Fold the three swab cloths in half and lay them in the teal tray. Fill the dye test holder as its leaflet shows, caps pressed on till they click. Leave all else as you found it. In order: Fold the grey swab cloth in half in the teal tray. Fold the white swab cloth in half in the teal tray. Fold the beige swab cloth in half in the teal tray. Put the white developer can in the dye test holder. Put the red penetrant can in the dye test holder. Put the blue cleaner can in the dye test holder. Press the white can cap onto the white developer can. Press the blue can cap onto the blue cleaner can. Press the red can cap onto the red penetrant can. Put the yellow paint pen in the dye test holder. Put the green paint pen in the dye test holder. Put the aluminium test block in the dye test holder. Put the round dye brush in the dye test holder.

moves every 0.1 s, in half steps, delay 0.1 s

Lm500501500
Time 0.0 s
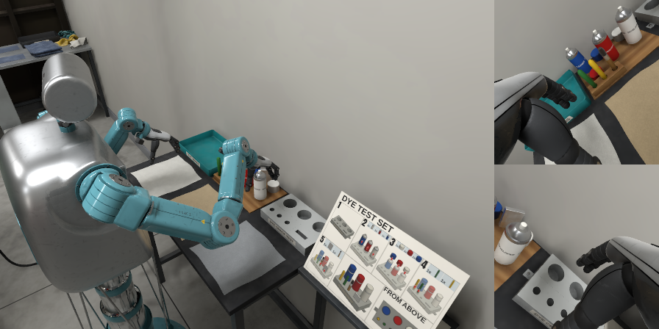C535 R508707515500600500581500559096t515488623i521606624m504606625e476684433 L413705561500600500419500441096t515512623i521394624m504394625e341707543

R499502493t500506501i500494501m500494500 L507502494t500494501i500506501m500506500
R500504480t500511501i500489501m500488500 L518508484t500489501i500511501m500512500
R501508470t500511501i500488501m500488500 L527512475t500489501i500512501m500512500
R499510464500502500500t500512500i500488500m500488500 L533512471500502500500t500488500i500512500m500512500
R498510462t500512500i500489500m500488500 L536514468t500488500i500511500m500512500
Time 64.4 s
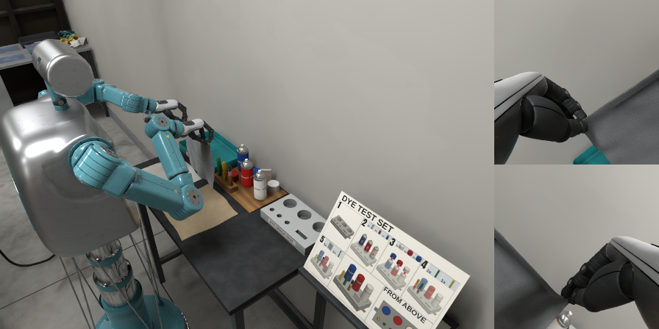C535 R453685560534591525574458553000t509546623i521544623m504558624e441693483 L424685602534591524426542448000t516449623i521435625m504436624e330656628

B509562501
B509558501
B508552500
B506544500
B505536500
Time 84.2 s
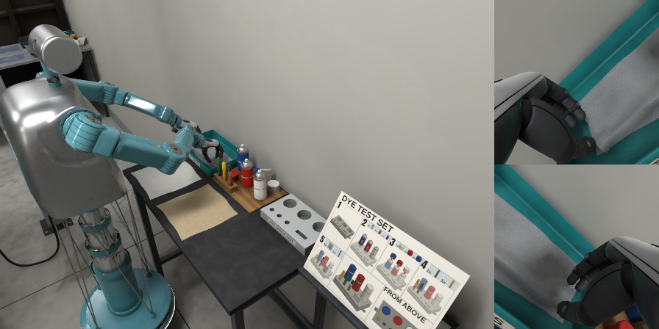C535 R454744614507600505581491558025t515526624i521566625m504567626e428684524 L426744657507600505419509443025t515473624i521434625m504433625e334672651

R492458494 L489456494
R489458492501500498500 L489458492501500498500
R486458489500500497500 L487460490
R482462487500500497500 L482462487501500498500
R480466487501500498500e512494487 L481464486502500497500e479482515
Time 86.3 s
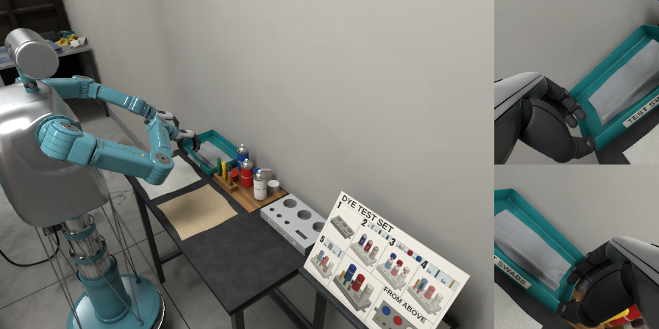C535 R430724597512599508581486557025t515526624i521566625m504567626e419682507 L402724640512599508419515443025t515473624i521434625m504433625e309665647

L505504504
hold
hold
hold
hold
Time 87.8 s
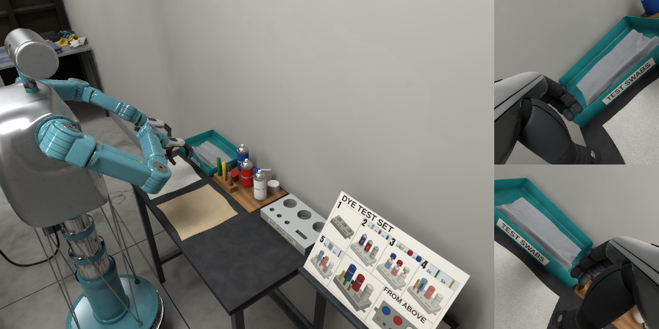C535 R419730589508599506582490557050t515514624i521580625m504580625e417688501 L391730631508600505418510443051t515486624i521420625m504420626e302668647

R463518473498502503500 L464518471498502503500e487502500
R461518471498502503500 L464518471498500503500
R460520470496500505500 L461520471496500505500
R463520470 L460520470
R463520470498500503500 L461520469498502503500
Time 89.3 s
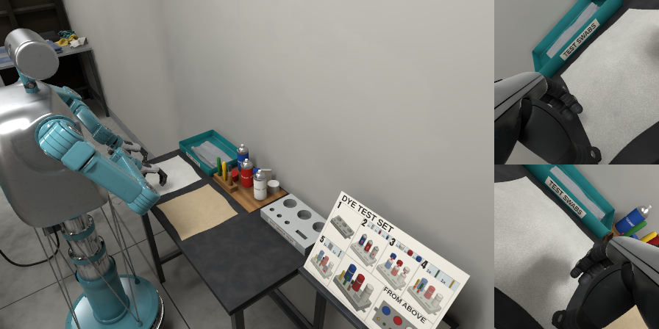C535 R392749568501600501583498556050t515514624i521580625m504580625e406700489 L363749610501600501417502444051t515486624i521420625m504420625e290678643

R494530495 L495530496
R498528499 L497530498
R500524500 L498526499
R500516500 L500516500
hold
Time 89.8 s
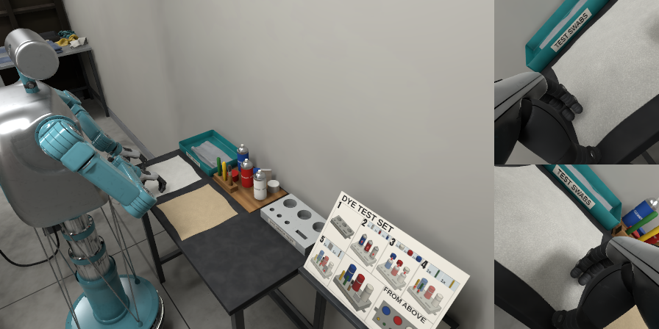C535 R391756567502600501583498556050t515514624i521580625m504580625e404701488 L362756609501600501417502444051t515487624i521420625m504420625e290681641

hold
Rt500503500i500498500m500497500 Lt500496500i500502500m500503500
Rt500505500i500495500m500495500 Lt500494500i500505500m500505500
hold
Rt500505500i500495500m500495500 Li500505500m500505500
Rt500505500i500496500m500495500 Li500504500m500505500
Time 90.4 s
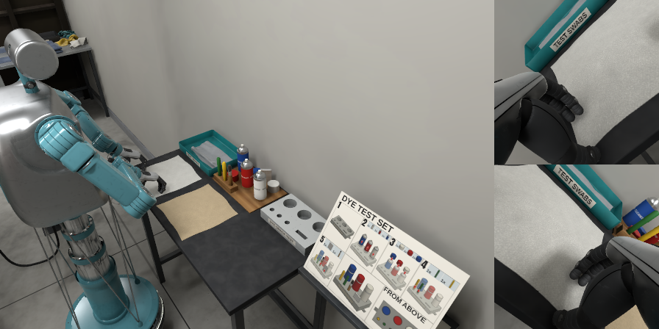C535 R390756567501600501583498556046t515515624i521575625m504577625e404701488 L362756609501600501417502444047t514485624i521424625m504423625e290681641

Ri500496500m500495500 Lt501495500i500504500m500505500
Rt500505500i500496500m500495500 Li500504500m500505500
Rt500505500i500496500m500494500 Lt501495500i500504500m500506500
Rt500505500i500496501m500494500 Lt500495500i500504500
Rt500506500i500496501m500499500 Lt500495500i500504500m500501499
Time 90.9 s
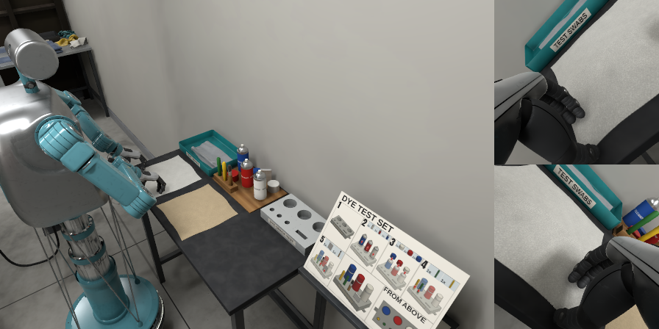C535 R391756567502600501583498556038t515518625i521569625m504573626e404701488 L362756609502600501417502444039t515482625i521431625m504426626e290681641

Rt500506500i500495500 Lt500495500i500504500
Ri500493499m500500499 Lt500494500i500504501
Rt500506499i500493499 Lt500495500i500504500
Rt500506500i500495500 Lt500494500i500505500
Rt501506500i500496500 Lt500493499i500507499
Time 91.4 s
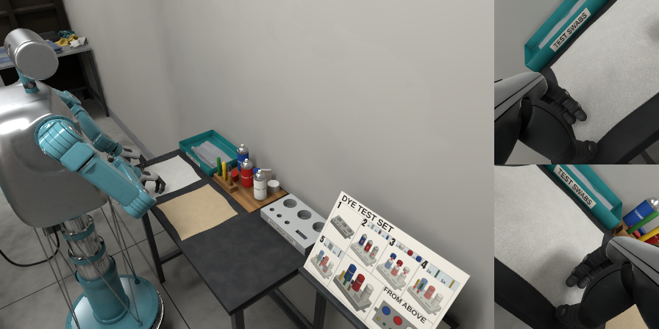C535 R390756567501600501583498556030t514522625i521561625m504573625e404701488 L362756609501600501417502444033t515479625i521435626m504427625e290681641

Rt501506500i500496500 Lt501492500
Rt501508499i500495500 Li500505500
Rt501508499i500495500 Lt501493499i500504500
Rt501509499i500495500 Lt501491499i500504500
Ri500495500 Lt501490499i500505500
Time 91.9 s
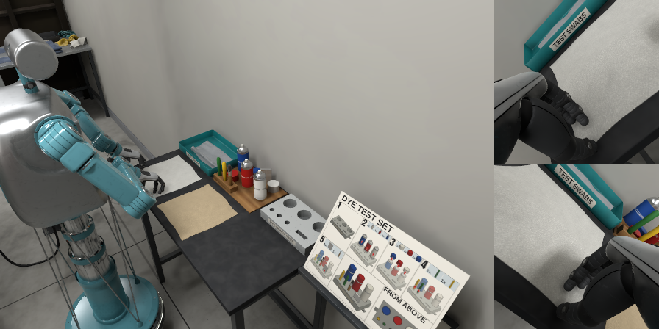C535 R390756567501600501583499556024t514524625i521555626m504573625e404701488 L362756609501600500417501444026t515476625i521444625m504427625e290681641

Ri500495499 Li500505500
Rt501508499i500494499 Li500505500
Rt500508499 Lt501489499i500506499
Li500505499
Rt500509499 Lt501488499
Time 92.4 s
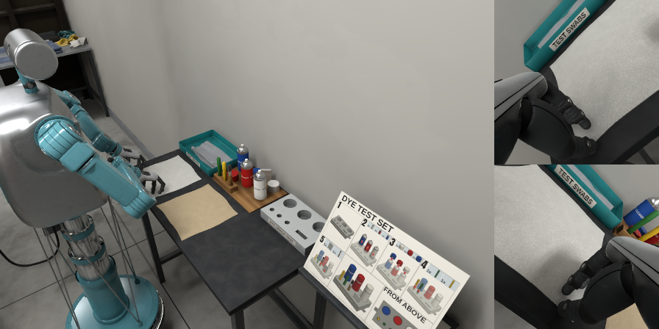C535 R390756567501600501583499556016t515529625i522548625m504573625e404701488 L361756609501600500417501444021t514475626i521451625m504427625e290681641

Lt501486498
Rt501509499 Lt501486498
Rt501509499 Lt501485498
Rt501510499 Lt501487498
Rt501511499 Lt501488498
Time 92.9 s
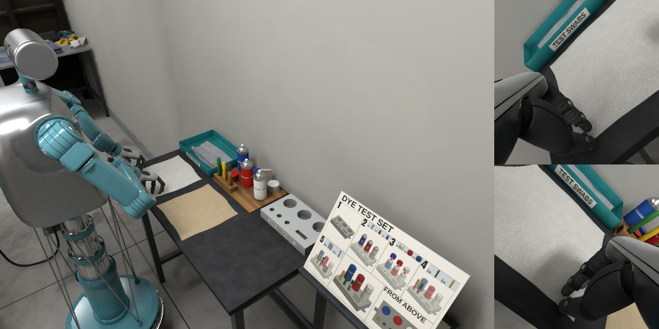C535 R390756567501600501583499556014t514531626i522547625m504573625e404701488 L362756609501600500417501444013t515468626i521453625m504427625e290681641

Rt501512498 Lt501487498
Rt501514498
Rt501514498 Lt501488499
Lt501488498
Lt501490497i500503499m501501500
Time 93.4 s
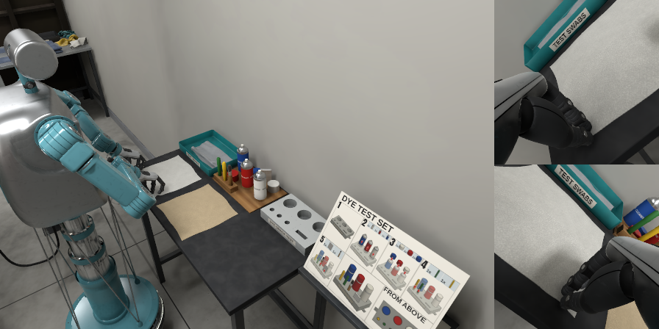C535 R390756567501600501583499556009t515536627i522548625m504573625e404701488 L361756609501600500417501444009t514464627i521452625m504427625e290681641

Rt501511496i499496498m500498499 Lt501485496i499505498m501504500
Rt501516495i499493497m500495499 Lt502482494i499507497m500505499
Rt501516495
Lm500502500
hold
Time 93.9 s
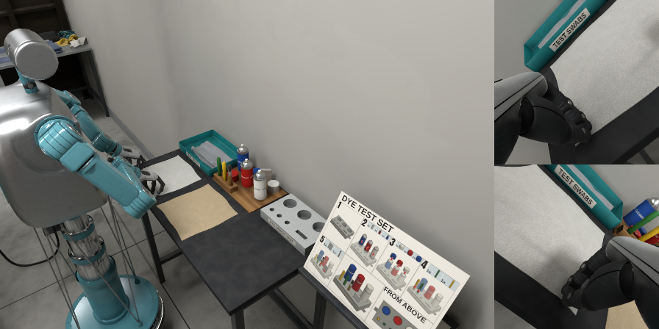C535 R390756567501600501583499556003t514541626i522548625m504569624e404702488 L362756609501600500417501444002t514459626i522453625m504431624e290681641

Ri498493497
Rt502513496
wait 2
R504500501 L502500504
R504496501 L502496504
R503490500 L502488504
R501484498e509492504 L500484500
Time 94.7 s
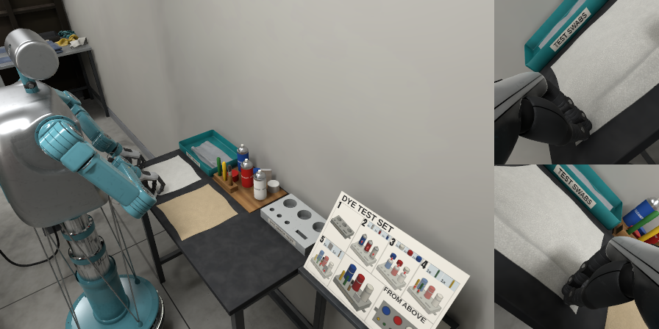C535 R391756567501600501583498556001t513543625i521548625m504568624e404701488 L362756609501600501417501444000t513457625i522452625m504432625e290680641

R500484500 L500484500
R500488500 L500488500
L500494500
R500498500t503511496i499493497 L500498500t503490496i498504498
Rt503510496i499496498
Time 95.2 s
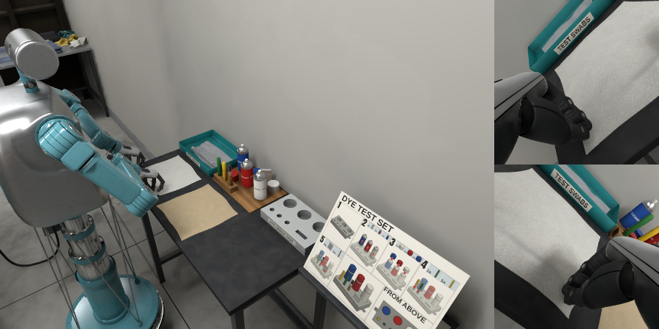C535 R390753567501600501583498556001t513543625i521549625m504568624e406700488 L362753609501600501417502444000t513457625i522452625m504432625e289679642

Rt503507498i499497499m500501501
Rt503504499i499499500m500502501 Lt503494498i500503499m500499500
R502500501t502495500i500506501m500504501 L502500501t503503500i500495501m500496500
R505500504498500499500t501480501i501520502m500509501 L504502501502500501500t502519501i501480502m500491501
R505502506497498498500t502476500i502529500m500511500 L506502502t502528500i502474501m500488500
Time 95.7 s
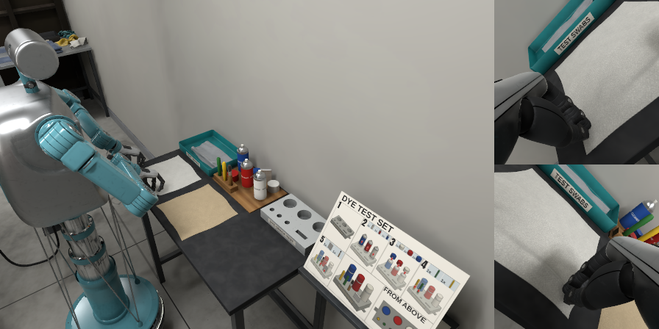C535 R391753567501600501583498556006t514541625i521552626m504571625e406700489 L362753610501600501417502444005t514458624i521448626m504429625e290680642

R505502506t501474499i500525499 L506502502503498502500t500527500i500477500e514498501
R505502506497500500500i499515498 L506502502i499485498m500495500
R506504505497500500500t500491499 L506504502
R505508504498498499500 L503508502502500501500
R502508504 L503508502i500498500
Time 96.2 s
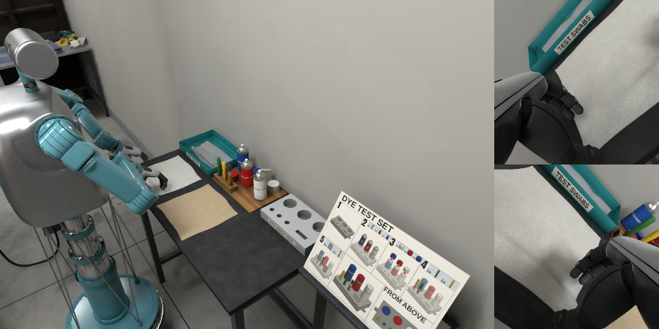C535 R392753568502600498582499557053t515513624i521581626m504581625e406700491 L364753610500600503418502443053t515487625i521420625m504419625e293680641

R500510503 L502510501
R500510500 L500510500
R500510500 L498510499
R500510500 L500510500
R500508500 L500508500
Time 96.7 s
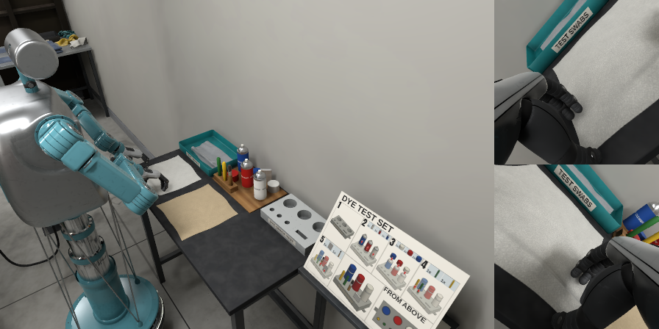C535 R393756569503600498582499557054t515512624i521581626m504581625e405700491 L364756610499600504417502444055t515488624i521418625m504419625e293681641

R500506500 L500506500
Lt501499500
Ri500500499
hold
Lt502499500
Rt501504500i500497500m500498500 Lt501497500i500503500m500503500
Rt500506500i500495500m500495500 Lt501495500i500505500m500505500
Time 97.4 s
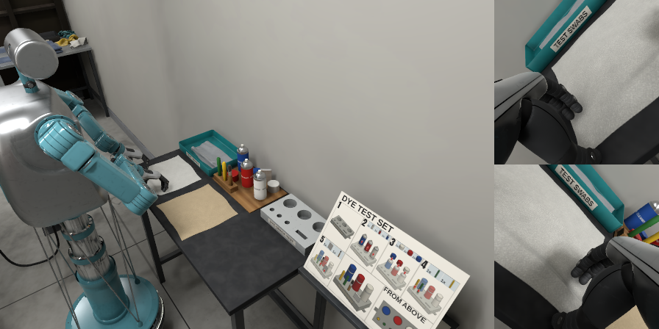C535 R393757569503600498582499557054t515512624i521580625m504581625e405700491 L364756610499600503417501444055t514488624i521419625m504419625e293681641

hold
R501504498i500495500m500495500 Li500505500m500505500
Ri500496500m500495500 Lt501495500i500505500m500505500
Ri500496500m500495500 Li500505500m500505500
Rt501505500i500496500m500495500 Lt501499500i500505500m500505500
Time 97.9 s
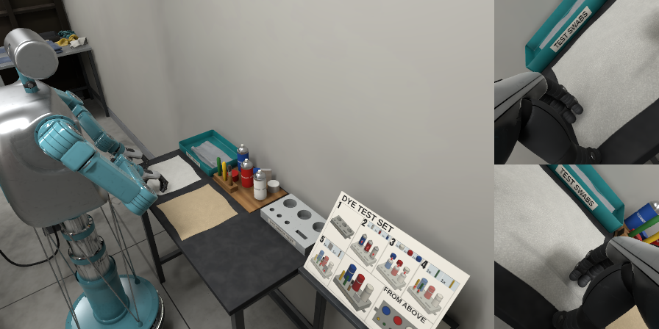C535 R392756569503600498582499557045t515514624i521574625m504575625e405700491 L364756610500600503417502444048t514488624i521422626m504427625e293681640

Ri500496500m500495500 Lt501500500i500506500m500505500
Rt501506500i500496500m500495500 Lm500505500
Ri500496500m500495500 Li500507500m500505500
Rt500501500i500496500m500494500 Li500502499m500505500
Ri500496500m500494500 Lm500505500
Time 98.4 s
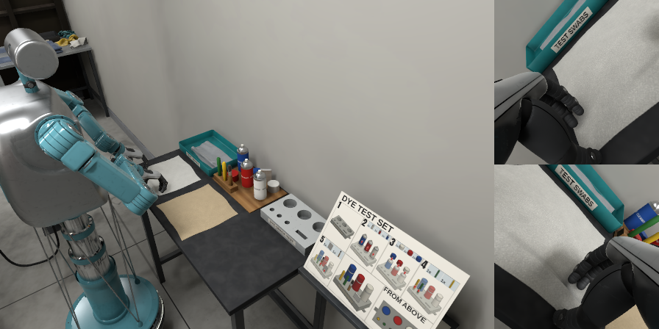C535 R393756569503600499582499557038t515516624i521568625m504571626e405700491 L364756611500600504417502444045t514489624i521424626m504434625e293681640

Rt500499500i500496500m500494499 Lm500505500
Ri500496500m500499499 Lm500505500
Ri500496500 Li500499500m500505500
Ri500496500 Lm500506500
Ri500496500 Lt501496500i500500501m500501499
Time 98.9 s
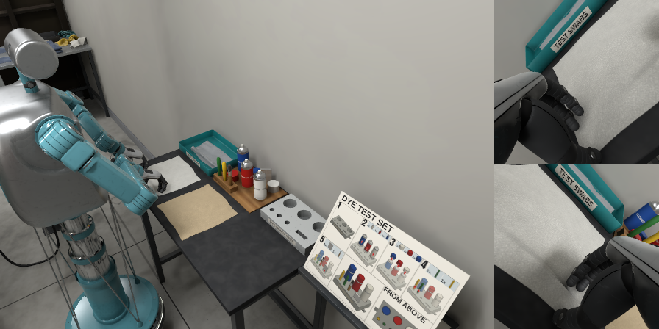C535 R393756569503600499582498557035t515516624i521563625m504569625e405700491 L364756611500600504417502444042t515488624i521424625m504439626e293681640

Ri500495500 Lt501489499i500505499m500503498
Ri500494500 Lt501482498i500510499m500505498
Rt500503500i500498499 Lt502478497i500513498m500507498
R497508498497500500500t500509499i500495498m500498500 Li500511498m500506498
Rt500504500i500496499 Lt501485497i500510498m500507499
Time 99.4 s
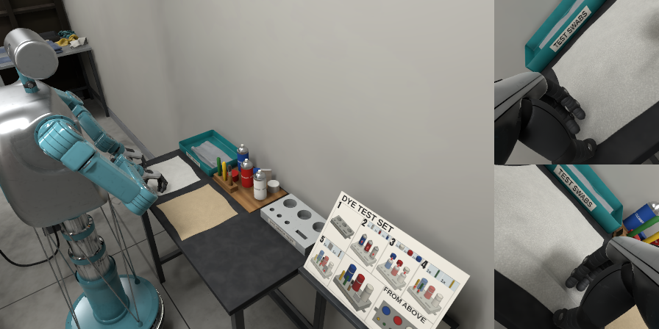C535 R393756569503600499582498557033t515517624i521562626m504569625e405700491 L364757610500600504417502444014t516469622i521434624m504446623e293681640

R497506498t500507500i500499500m500496500 Lt500491498i499509498m500506499
Rt500506500m500496500 Lt500493498i500507499m500506499
Rt500506500m500496500 Lt500494498i500505499m500505499
Rt500505500m500496500 Lt500495499i500504500m500505500
Rt500505500m500496500 Lt500494499i500504499m501506499
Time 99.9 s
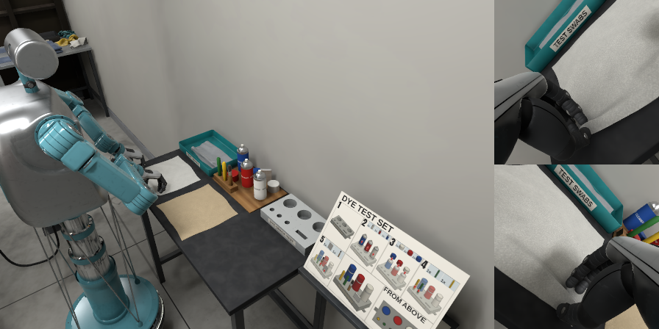C535 R393756569503600498582498557022t515525624i521562626m504563625e405700491 L364757610500600504417502444000t516461621i521443623m504452623e293681640

Rt500506500m500496500 Lt500493499i500505499m501506499
Rt500506500m500495500 Lt500492498i500506499m501507498
Rt500507499m500495500 Lt500491498
Rt500508499m500495500 Lt500490497i499507498
Rm500495500 Li499507498
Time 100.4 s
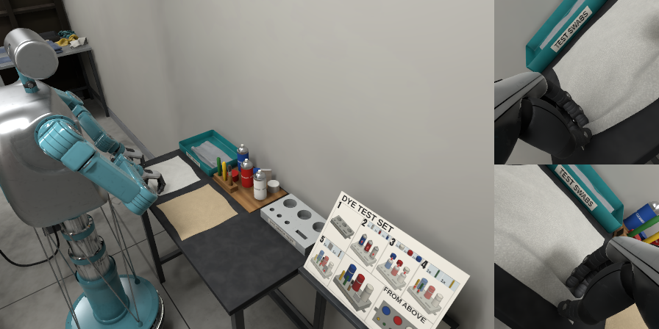C535 R393756569503600498582498557013t515531624i521562626m504556625e405700491 L364756610500600504417502444000t517462622i521445624m505454625e293681640

Rt500505500m500495500 Lt500489497
Rt500504500m500495500
Rt500504500m500495500 Lt500488496i500507497
Rt500505500m500494500 Li500508497
Rt500505500m500499500
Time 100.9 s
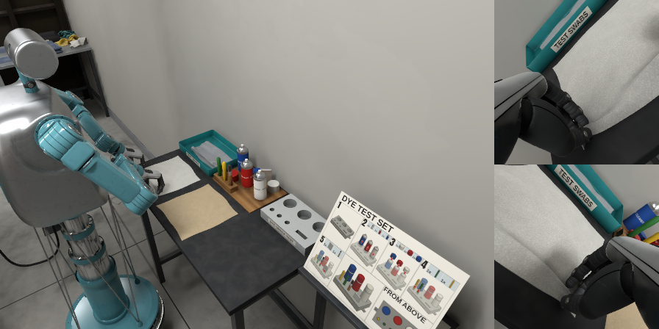C535 R393756569504600498582498557005t515536625i521561626m504551626e405700491 L364756610500600504418502444000t517461623i521446624m505454625e293681640

Rt500506500m501499499
Rt500507500
Rt500508499
Rt500508499m500498499
Rt500507497i500496499m500496498
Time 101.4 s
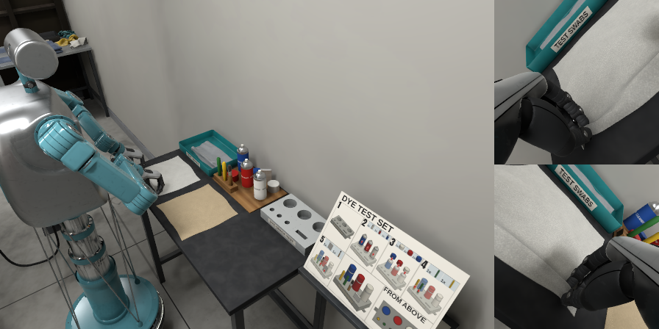C535 R392756569503600498582498557002t515540626i521561626m504553627e405700491 L364756610500600504418502443000t517461623i521446624m505454625e293681640

R501508498t501514495i500491498m500493497
Rt502521492i500487496m501491496
Rt502522491i499489496
Rm501491496
Ri499490496
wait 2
R501500498 L500498500
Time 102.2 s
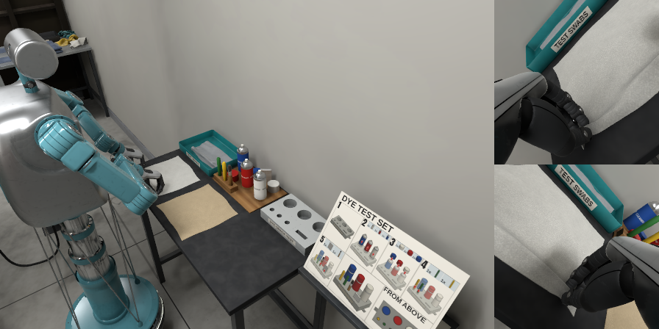C535 R393756569503600498582498557000t516540625i521557625m505553626e405700491 L364756610500600504418502443000t517461623i521446624m505454625e293681640

R503492500 L500490500
R502482501 L502482501
R503476502501500498500 L503476502
R503474502 L503474502501500498500
R505472504503500500500 L505472504
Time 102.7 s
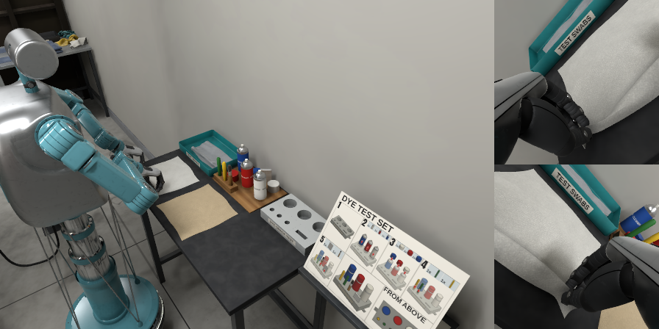C535 R393752569504600498582498557000t516541625i521556625m505553627e406700491 L364751611500600504418502443000t517461623i521447624m505453625e292679642

R506470505504500498500e514492505 L506470505500500497500
R509468504504500498500 L508468506501500496500
R510468507504500498500 L510468507502500494500
R511468508504500498500 L511468508502500494500e503484510
R513468510504500495500 L513468510502500494500
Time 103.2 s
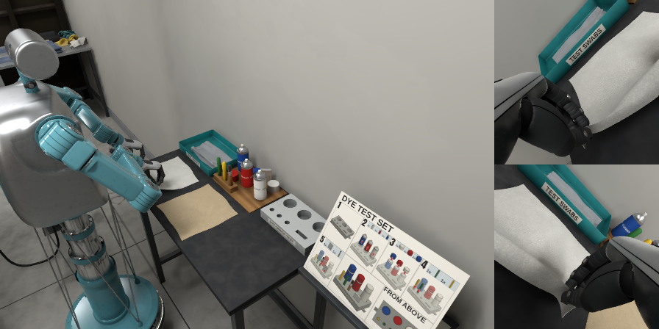C535 R396743571505600502582494557000t517541625i521556625m505553627e409698492 L367743612504600505418506444000t517461623i521447624m505453625e292676644

R516468512504500495500 L515470514501500496500
R516468512505500496500 L515470514501500496500
R516470512505500496500 L516468512502500494500
R516470512504500495500 L517468510504500495500
R518470513504500495500 L518470513504500495500
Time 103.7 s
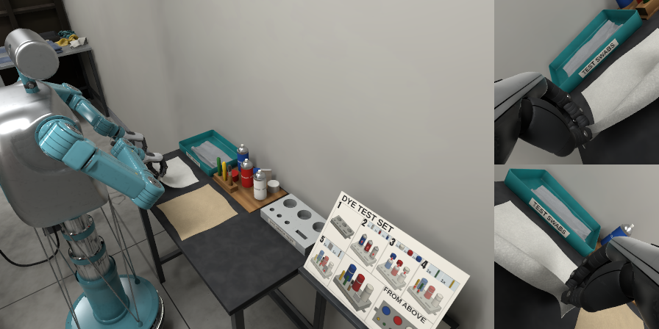C535 R400735574509599506582489557000t517541625i521556625m505553627e412695493 L371734616509599507418511444000t517461623i521447624m505453625e292673646

R518472513504500495500 L518472513503500492500
R518472513505500494500e513484510 L518474513505500494500
R518474513505500494500 L518474513504500495500
R518476513504500495500 L518476513504500495500
R516478512504500495500 L518478513504500495500
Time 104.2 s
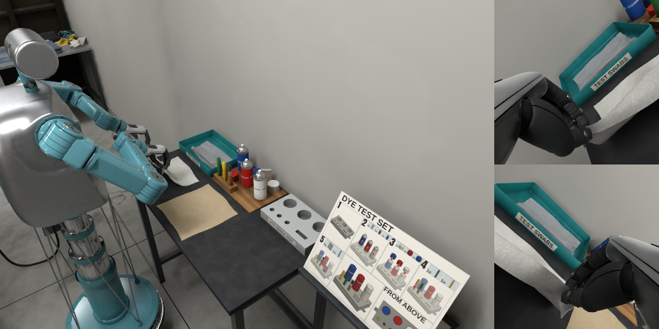C535 R405727578514598510581483556000t517542625i521556625m505553627e414692496 L376727619514599510419517444000t517461623i521447624m505453625e293670647

R514478511504500495500 L516478512504500495500
R514478511502500497500 L514480511
R513480510502500497500 L513482510502500497500
R511484508502500497500 L511484508502500497500e506488505
R510488507502500497500 L510486507502500497500
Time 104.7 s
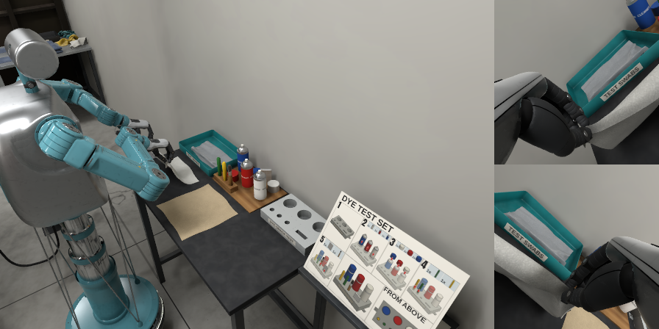C535 R409722581518598512580478556000t517542625i521556625m505553627e416690497 L380722622517598512419521445000t517461623i521447624m505453625e295668648

R506492505
L502498501
hold
hold
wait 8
R505490504501500498500 L505490504501500498500
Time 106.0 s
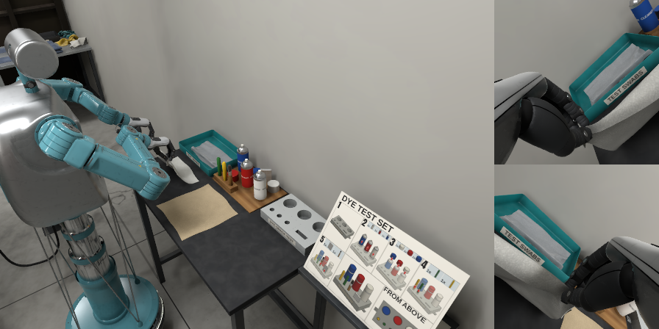C535 R410721581519597513580478555000t517542625i521556625m505553627e416690497 L381721623518598513420522445000t517461623i521447624m505453625e295667648

R511478508502500497500 L510478510502500497500
R515468514502500497500 L513468512504500495500
R516464515504500495500 L515464514504498495500
R519460514504500495500e516480512 L519460514504498495500
R521458516504498495500e518476513 L521456516502500494500
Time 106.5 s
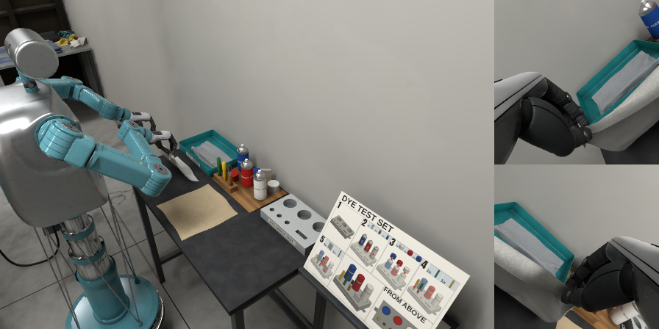C535 R414713585522596515579473555000t517542625i521556625m505553627e419686500 L385713626522596516421527445000t517461623i521447624m505454625e296665649

R524454518505498494500 L522454517505500494500
R523452520505500494500 L521452518505500494500
R523452520505500494500 L523452520505500494500
R526452519505500494500 L524452521505500494500e511476506
R527454520505500494500 L527454520505498494500e512478507
